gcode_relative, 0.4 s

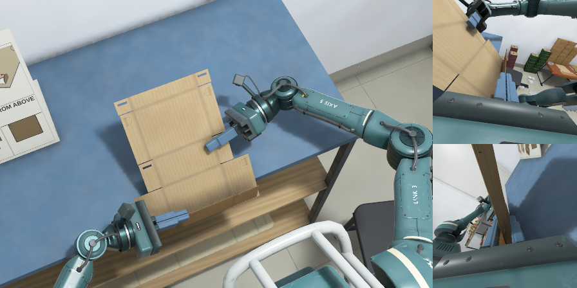R 525 -46 93, -16 97 -15, 72 1 -70, 22. L 408 70 44, 0 -97 -25, -100 0 -1, 0. Base. Camera 2 177 1262, 40 -18 -90, -40 -92 1

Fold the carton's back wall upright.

T1 G91 G1 X-0.6 Y6.8 Z-0.7
T2 G91 G1 X0.0 Y0.0 Z0.0 A0.0 B0.0 C0.0 S0.0
